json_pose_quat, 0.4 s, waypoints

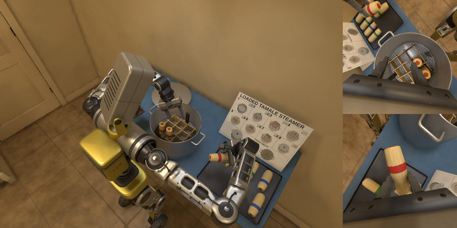R 343 -385 183, 0 38 -93, 70 67 27, 41. L 327 -81 273, 2 -45 -89, -62 70 -36, 60. Base. Camera -181 -513 1109, 47 43 -77, 66 -75 -2
{"right": {"position": [0.343, -0.385, 0.183], "rotation": [0.074, -0.368, -0.910, -0.177], "gripper": 0.041}, "left": {"position": [0.327, -0.081, 0.273], "rotation": [0.068, 0.318, -0.920, 0.219], "gripper": 0.060}, "base": [0.000, 0.000, 0.000]}

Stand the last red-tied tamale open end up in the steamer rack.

{"right": {"position": [0.354, -0.290, 0.234], "rotation": [0.174, -0.541, -0.786, -0.245], "gripper": 0.037}, "left": {"position": [0.346, -0.100, 0.314], "rotation": [0.025, 0.084, -0.935, 0.343]}}
